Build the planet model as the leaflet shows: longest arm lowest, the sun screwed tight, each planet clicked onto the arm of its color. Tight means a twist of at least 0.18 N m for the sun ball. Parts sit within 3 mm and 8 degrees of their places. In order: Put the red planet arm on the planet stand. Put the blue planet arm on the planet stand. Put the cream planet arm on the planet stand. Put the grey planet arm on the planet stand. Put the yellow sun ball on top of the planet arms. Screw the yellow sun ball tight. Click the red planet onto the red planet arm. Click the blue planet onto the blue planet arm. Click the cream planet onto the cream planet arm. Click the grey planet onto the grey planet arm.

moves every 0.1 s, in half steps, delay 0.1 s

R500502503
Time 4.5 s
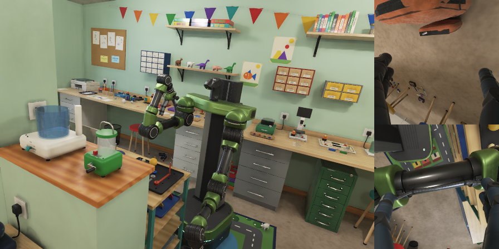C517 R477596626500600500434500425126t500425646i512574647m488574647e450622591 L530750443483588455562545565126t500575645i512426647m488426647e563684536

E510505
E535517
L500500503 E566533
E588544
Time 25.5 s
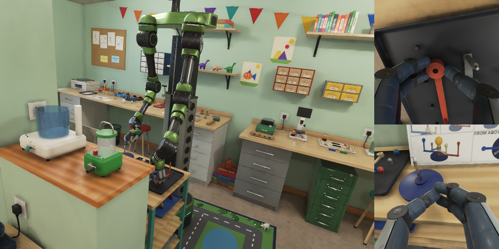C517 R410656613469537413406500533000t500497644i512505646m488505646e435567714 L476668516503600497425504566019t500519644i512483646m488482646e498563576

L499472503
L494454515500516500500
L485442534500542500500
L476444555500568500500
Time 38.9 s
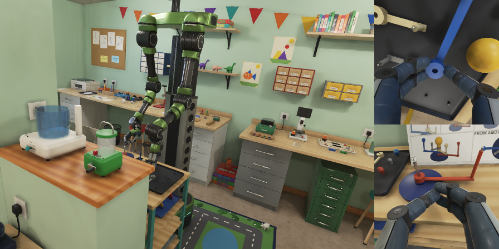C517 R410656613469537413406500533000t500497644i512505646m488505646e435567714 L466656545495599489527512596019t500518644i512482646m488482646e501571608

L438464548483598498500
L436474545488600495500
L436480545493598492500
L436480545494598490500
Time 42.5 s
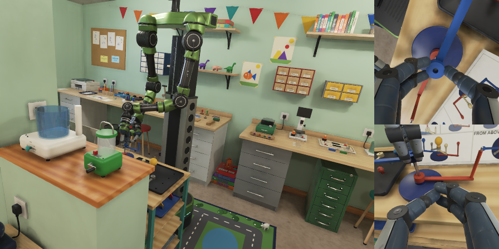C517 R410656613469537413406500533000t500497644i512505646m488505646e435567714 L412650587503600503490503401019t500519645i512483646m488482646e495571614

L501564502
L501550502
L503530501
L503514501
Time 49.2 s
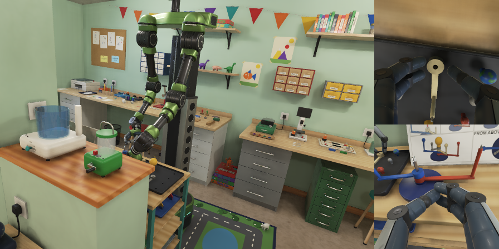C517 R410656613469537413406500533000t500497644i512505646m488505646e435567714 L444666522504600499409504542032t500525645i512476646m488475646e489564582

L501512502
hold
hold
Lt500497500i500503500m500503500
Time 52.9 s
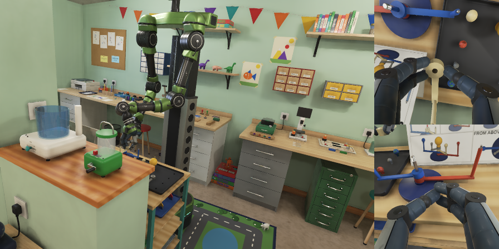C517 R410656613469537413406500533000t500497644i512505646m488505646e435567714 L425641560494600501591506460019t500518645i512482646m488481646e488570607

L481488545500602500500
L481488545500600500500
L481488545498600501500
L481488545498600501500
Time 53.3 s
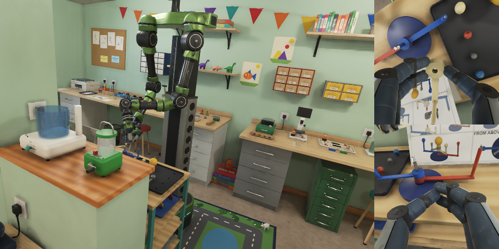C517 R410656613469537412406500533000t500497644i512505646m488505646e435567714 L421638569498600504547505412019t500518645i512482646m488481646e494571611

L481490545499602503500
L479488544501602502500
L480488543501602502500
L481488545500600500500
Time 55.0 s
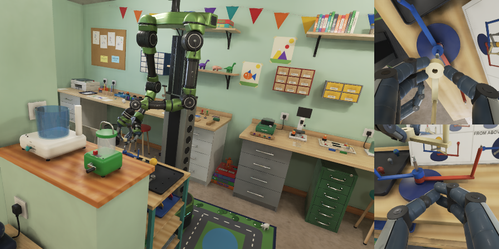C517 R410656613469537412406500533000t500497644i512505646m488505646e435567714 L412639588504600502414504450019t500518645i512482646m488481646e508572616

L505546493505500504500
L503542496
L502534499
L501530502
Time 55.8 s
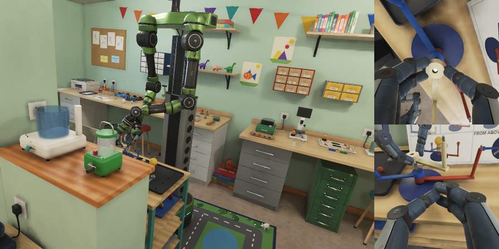C517 R410656613469537413406500533000t500497644i512505646m488505646e435567714 L412651587502600504414504450019t500518645i512482646m488481646e506572616

L503532501
hold
hold
hold
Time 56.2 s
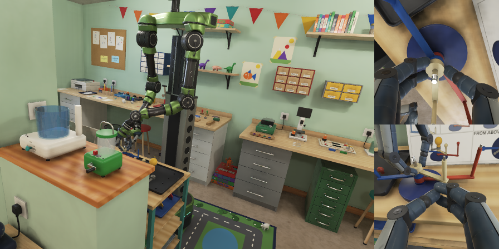C517 R410656613469537413406500533000t500497644i512505646m488505646e435567714 L412657587502600504414504450019t500518645i512482646m488482646e505572615

Lt500494498i500504499m500505498
Lt500498499i500502499m500502499
Lt500501500i500499500m500499500
Lt500502500i500498500m500498500
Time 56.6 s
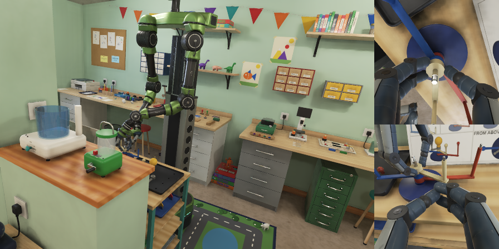C517 R410656613469537412406500533000t500497644i512505646m488505646e435567714 L412657587502600504414504450020t500519645i512482646m488481646e505572615

Lt500503500i500496500m500496500
Lt500503500i500496500m500496500
Lm500498500
Lt500502500m500499500
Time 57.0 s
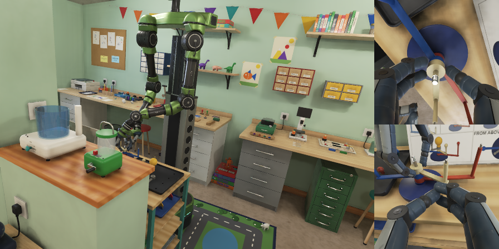C517 R410656613469537412406500533000t500497644i512505646m488505646e435567714 L412657587502600504414504450027t500523645i512478646m488478646e505572615

Lt500502500i500498500m500499500
L500500500
L500496500i500499501m500498501
L500480500i500499501
L503458498500498500500t500501500
L514426488500488500500
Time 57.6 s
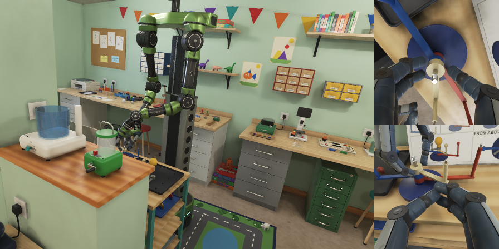C517 R410656613469537412406500533000t500497644i512505646m488505646e435567714 L412656587502600504414504450032t500525645i512476647m488476647e505572615

L530404472500474500500
L558414445499448498500
L581444420499424498500
L600484401498408497500
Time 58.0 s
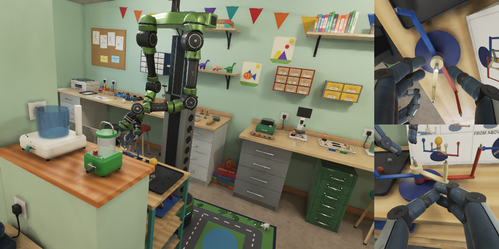C517 R410656613469537412406500533000t500497644i512505646m488505646e435567714 L416642583501600505421503439033t500526645i512475647m488475647e511571617

L605512393499400498500
L609528391498400497500
L609534391498398497500
L611534390500398496500
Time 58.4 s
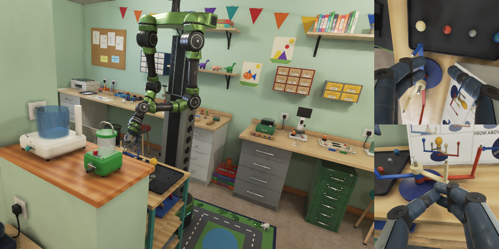C517 R410656613469537412406500533000t500497644i512505646m488505646e435567714 L433641566499600505464504407033t500526645i512475647m488475647e514571621

L609534391498398497500
L611534390500398496500
L609536391498400497500
L605540396500404496500
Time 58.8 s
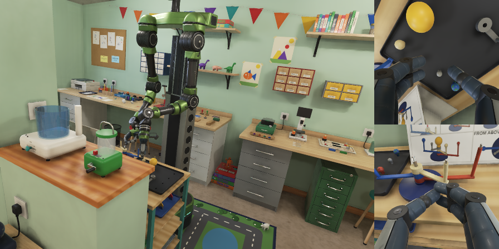C517 R410656613469537412406500533000t500497644i512505646m488505646e435567714 L451646547497600505522505403033t500526645i512475647m488475647e510571620

L596544405500412496500
L569550432501436497500
L544552460499460498500
L519540485
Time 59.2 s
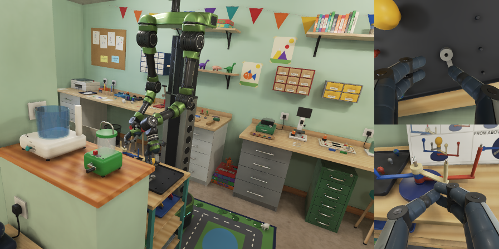C517 R410656613469537413406500533000t500497644i512505646m488505646e435567714 L467653531496600504567506426033t500526645i512475647m488475647e502572612

L507522496
hold
L501504502
hold
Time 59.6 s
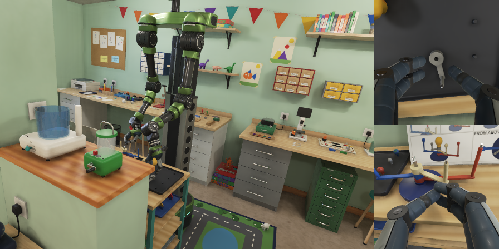C517 R410656613469537413406500533000t500497644i512505646m488505646e435567714 L469657529496600503572505431033t500526645i512475647m488475647e500571609

hold
L501514502500498500500
L501526502500494500500
L502540503
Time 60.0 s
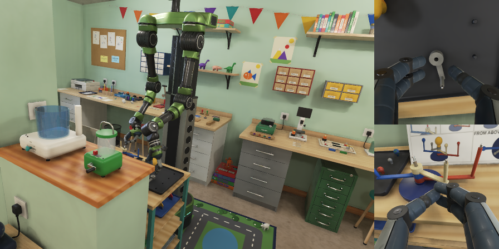C517 R410656613469537413406500533000t500497644i512505646m488505646e435567714 L469658529497600503572505431033t500526645i512475647m488475647e500571609

L501546502500496500500
L502546503
L501538502500498500500
L501524502
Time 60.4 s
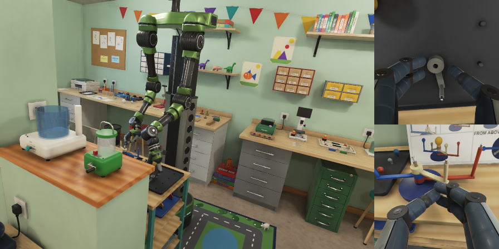C517 R410656613469537413406500533000t500497644i512505646m488505646e435567714 L469665530497600503574505433033t500526645i512475647m488475647e499571606

hold
hold
Lt500500501
hold
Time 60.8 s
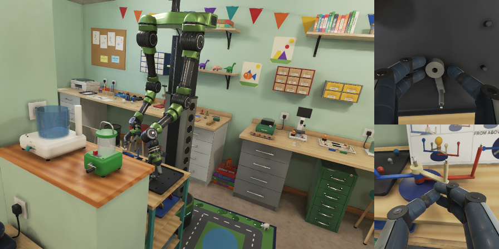C517 R410656613469537413406500533000t500497644i512505646m488505646e435567714 L469667529497600503575505434033t500525645i512475647m488475647e498571604

hold
Lt500493500i500509500m500509500
Lt500498500i500502500m500502500
Lt500495499i500504499m500504499
Lt500490497i500507498m500507498
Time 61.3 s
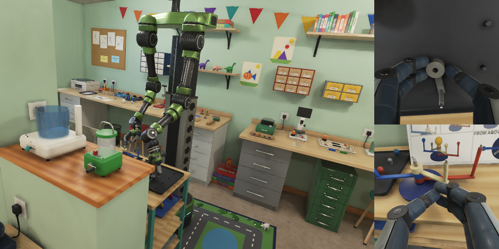C517 R410656613469537413406500533000t500497644i512505646m488505646e435567714 L469667529497600503575504433025t500522645i512480647m488480647e498571604

Lt500488496i500509497m500509497
hold
Li500508498m500507498
hold
L501492502
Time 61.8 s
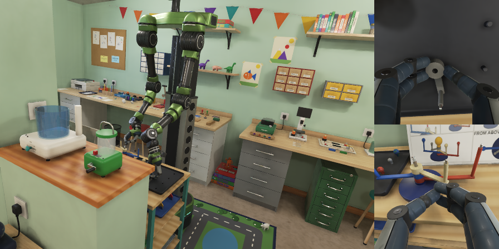C517 R410656613469537413406500533000t500497644i512505646m488505646e435567714 L469668530497600503574505433019t500518644i512482646m488482646e498571604

L499472503
L489450513500486500500
L468434534500464500500
L447432557498438501500
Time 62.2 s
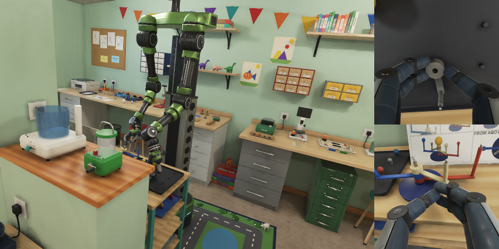C517 R410656613469537413406500533000t500497644i512505646m488505646e435567714 L469664530497600503575505435019t500518644i512482646m488482646e499571606

L430442576496418505500
L420454586493406508500
L417460590492402514500
L418462591493400520500
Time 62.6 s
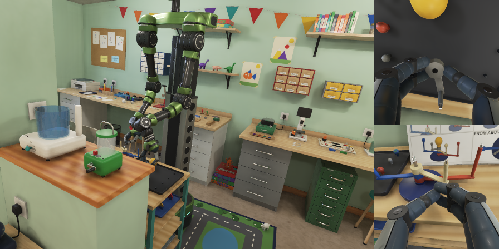C517 R410656613469537413406500533000t500497644i512505646m488505646e435567714 L460654539494600499593505464019t500518644i512482646m488482646e499571609

L418462591496400525500
L419462593500400530500
L419460593505402534500
L418460591511402533500
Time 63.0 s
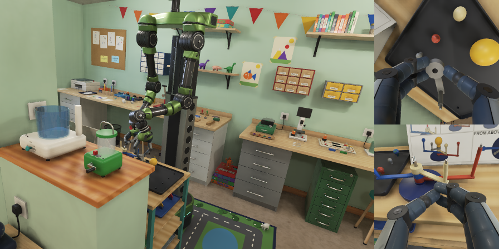C517 R410656613469537413406500533000t500497644i512505646m488505646e435567714 L444647555485598487595518526019t500518644i512482646m488482646e501571612

L418460591520402528500
L416462588527402519500
L414462589532402508500
L414464584535404497500
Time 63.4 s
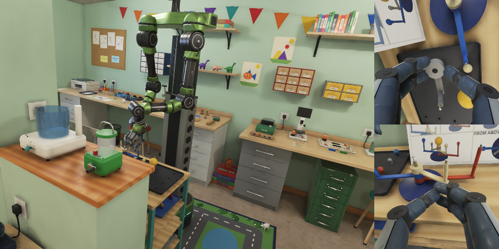C517 R410656613469537412406500533000t500497644i512505646m488505646e435567714 L430640570478596483562528574019t500518644i512482646m488482646e503572614

L416468583533408486500
L433488569528424480500
L456516545519452476500
L479532521513476482500
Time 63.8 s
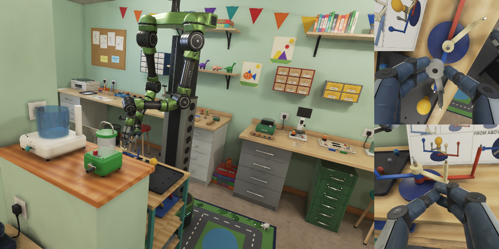C517 R410656613469537413406500533000t500497644i512505646m488505646e435567714 L417635584490599491516511598019t500518644i512482646m488482646e496571611

L492526507508492489500
hold
hold
hold
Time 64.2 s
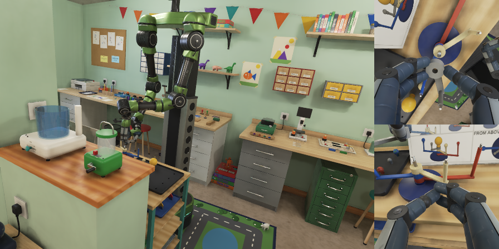C517 R410656613469537413406500533000t500497644i512505646m488505646e435567714 L414638587500600496507504600019t500518644i512482646m488482646e490570608

hold
L497518506498500501500
L493534508497500502500
L491544509
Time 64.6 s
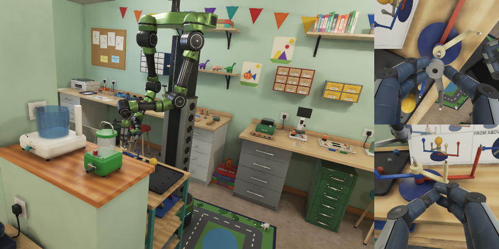C517 R410656613469537413406500533000t500497644i512505646m488505646e435567714 L414640587500600495507505600019t500518644i512482646m488482646e490570608

L494542506497500502500
L497534504
L501528502
L501528502
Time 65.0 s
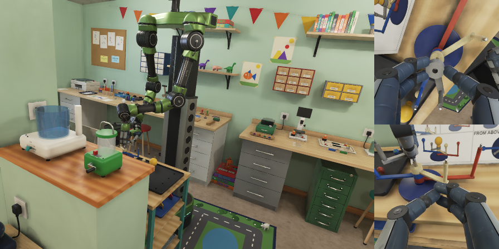C517 R410656613469537413406500533000t500497644i512505646m488505646e435567714 L413646588499600494507506600019t500518644i512482646m488482646e489570608

L501530502
L501534502
L503532501
L503524501
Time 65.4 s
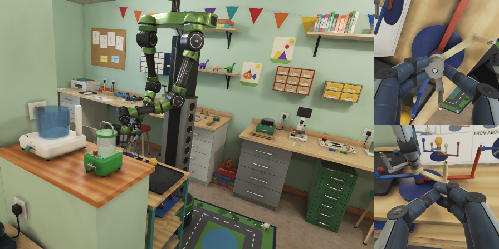C517 R410656613469537413406500533000t500497644i512505646m488505646e435567714 L413651588499600494507506600019t500518644i512482646m488482646e487570608

hold
hold
hold
Lt500495499i500506498m500505499
Lt500498499i500502499m500502499
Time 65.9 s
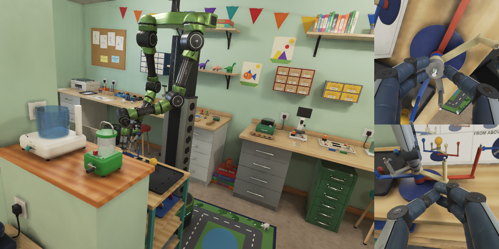C517 R410656613469537413406500533000t500497644i512505646m488505646e435567714 L413653588499600494507506600019t500518644i512482646m488482646e487570607

Lt500501500i500499500m500499500
Lt500502500i500498500m500498500
Lt500503500i500497500m500497500
Lt500503500i500497500m500496500
Li500497500m500497500
Lt500502500i500497500
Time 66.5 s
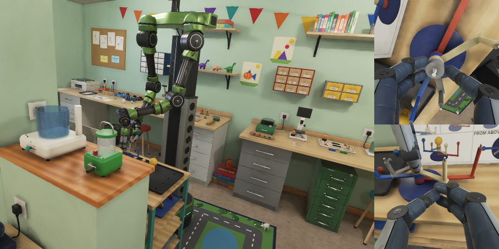C517 R410656613469537413406500533000t500497644i512505646m488505646e435567714 L413653588499600494507506600026t500522644i512479646m488478646e487570607

Lt500502501m500498500
Lt500502501
Lt500502501i500499500
hold
Lt500501500
hold
Lt500501500
R503498501 L500498500
R503486501e503484501 L500486500e500484500
R501474502e503472501 L500474500e500472500
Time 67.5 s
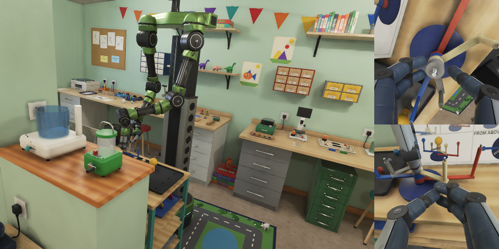C517 R410656613469537413406500533000t500497644i512505646m488505646e435567714 L413653588499600494507506600032t500525645i512476646m488476646e487570607

R501470502e502464499 L501468502e500464500
R500480500e502476499 Le500474500
L503490501
R502498499
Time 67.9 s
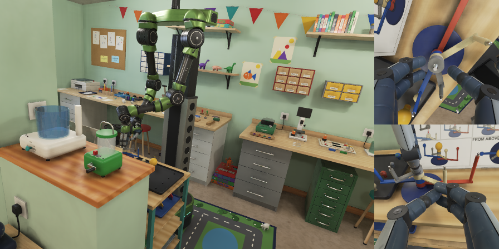C517 R410651613469537412406500533000t500497644i512505646m488505646e435562714 L413649588499600494507506600032t500525645i512476646m488476646e487565607

hold
hold
L501502502
hold
R505502502500498500500 L501494502t500507500i500493500m500493500
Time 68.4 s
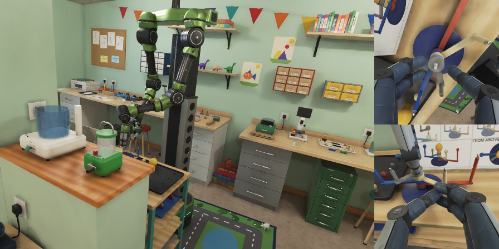C517 R410651613469537413406500533000t500497644i512505646m488505646e435562714 L413648588499600494507506600032t500525645i512476646m488476646e487565607

R512502500500496500500 L503474501500498500500t500511500i500489500m500489500
R525504500497494499500 L515458494497488499500
R540504498497492499500 L547450478495466498500
R555506497495488498500 L582456461492440498500
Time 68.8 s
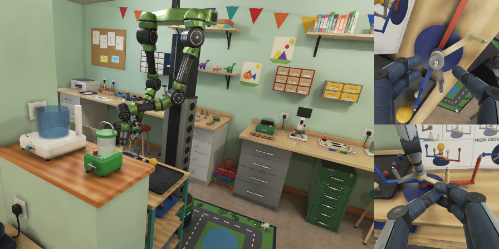C517 R411651613471537412405500532000t500497644i512505646m488505646e435562714 L413645588499600493505507600049t500534645i512467647m488468646e488565608

R570508498496486500500 L610472448490418499500
R574510498496486500500 L626486439489406497500
R565512498 L633496435487400493500
R550514495 L632500433488400491500
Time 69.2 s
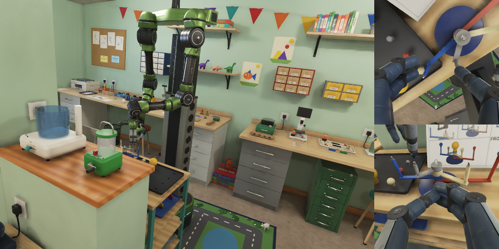C517 R421652613477535409403501525000t500497644i512505646m488505646e427562716 L429639580504599489466512593054t500536645i512465646m488465646e504567615

R533516489501502502500 L632502433490398490500
R519518485503508501500 L626514434490402490500
R506518483505512502500 L614538441491412489500
R498516485505514502500 L593560453494430490500
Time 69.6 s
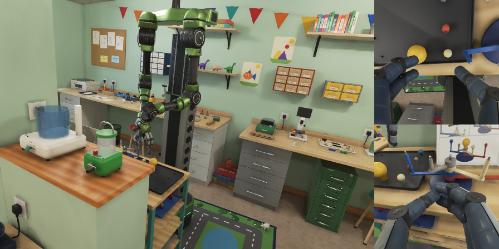C517 R428654611477535409403501525000t500497644i512505646m488505646e418563713 L451639568515598490421519558054t500536645i512465646m488465646e514566626

R495512487504512500500 L561570470495454491500
R494508490504510500500 L532562484
L513540495496492497500
L503520498
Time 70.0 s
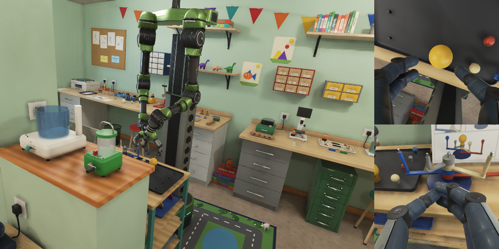C517 R427656609471537412405500532000t500497644i512505646m488505646e416564710 L463649562523597494407524529054t500536645i512465646m488465646e514565628

hold
hold
hold
L501514502
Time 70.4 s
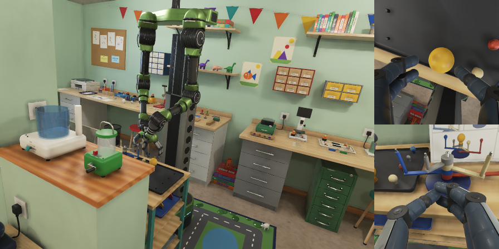C517 R427656608470538413405500533000t500497644i512505646m488505646e416564709 L464651562523597493407524529054t500536645i512465646m488465646e513565628

L501528502
L501540502
L500546500
L500544500
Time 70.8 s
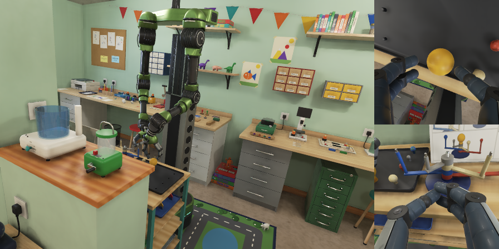C517 R427656608470538413405500533000t500497644i512505646m488505646e416564709 L464654562523597493407525529054t500536645i512465646m488465646e513565627

L500538500
L501524502
hold
hold
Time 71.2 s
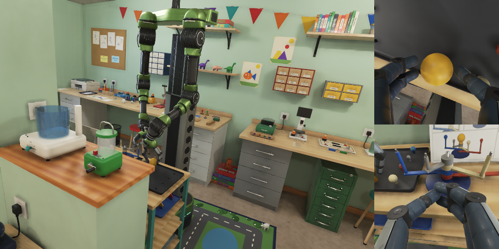C517 R427656608470538413405500533000t500497644i512505646m488505646e416564709 L464661562524597493407525529054t500536645i512465646m488465646e511566625

hold
Lt500496500i500504500m500504500
L500502500t500495500i500505500m500505500
hold
Lt500495500i500505500m500505500
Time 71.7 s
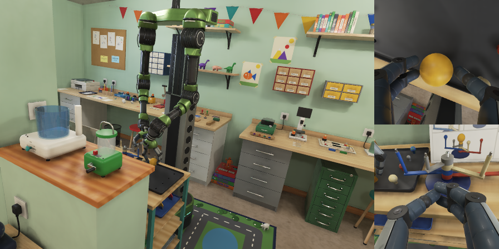C517 R427656608470538413405500533000t500497644i512505646m488505646e416564709 L464661562523597493407524529049t500534645i512467647m488467646e511566625

Lt500495500i500505500m500504500
Lt500501500i500505500m500499500
Lt500497499i500502499m500502499
Lt500492498i500505499m500506499
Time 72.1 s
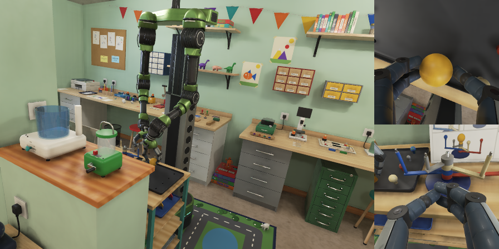C517 R427656608470538413405500533000t500497644i512505646m488505646e416564709 L464661562523597493407524529044t500532646i512471647m488469646e511566625

L500498500t500487497i500507498m500508498
L500484500t500489498m500508499
L499464503i500509498
L494432506t500490498m500509499
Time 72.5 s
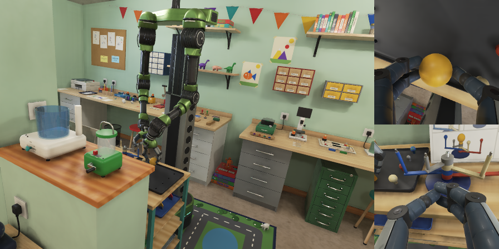C517 R427656608470538413405500533000t500497644i512505646m488505646e416564709 L463660562523597493407524529041t500529645i512471646m488470646e511566625

L485404511500498500500
L468388520
L446384530500496500500
L420400545502494499500
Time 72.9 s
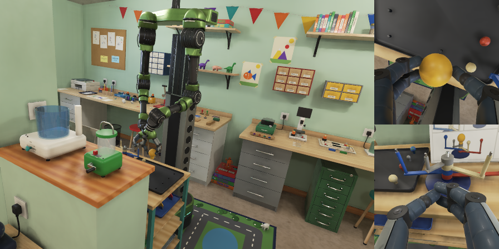C517 R427656608470538413405500533000t500497644i512505646m488505646e416564709 L460644564523597493407524528041t500530645i512471646m488471647e515565629

L398420555502492499500
L381446562502490499500
L372466567500490500500
L367478570501490502500
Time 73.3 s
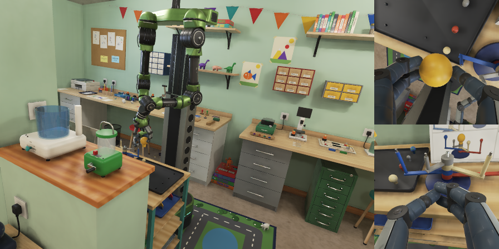C517 R427656608470538413405500533000t500497644i512505646m488505646e416564709 L446631571524597494406525524041t500530645i512471646m488471647e516565624

L368484571501490502500
L376492569501490502500
L390502561501492502500
L421520544501494502500
